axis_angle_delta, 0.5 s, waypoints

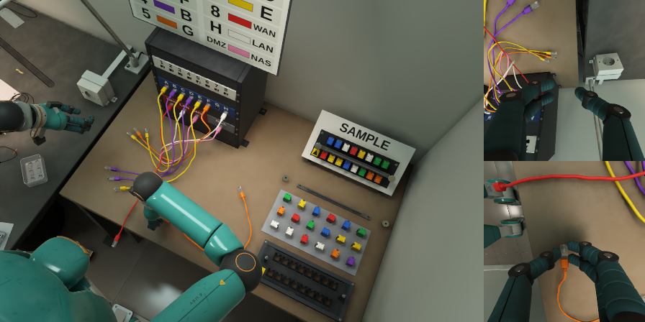R 388 -59 43, -1 0 -100, 100 2 -1, 7, tips 0 -12 145, 12 11 146, -12 12 146. L 502 253 197, 62 -12 -78, 19 98 1, 31, tips 0 25 146, 12 -23 147, -12 -23 146. Base. Camera 161 -394 1171, 40 17 -90, 46 -89 3

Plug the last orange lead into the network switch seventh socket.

right position: -0.1 1.9 -2.1; rotation: 0.66 -0.75 -0.04 0.2; gripper: 0.0; thumb: 0.0 1.2 -0.5; index: 0.0 -1.0 -0.4; middle: 0.0 -1.2 -0.5
left position: 0.0 0.0 -0.1; gripper: 3.1; thumb: 0.0 0.0 0.0; index: 0.0 -0.1 0.0; middle: 0.0 0.1 0.0
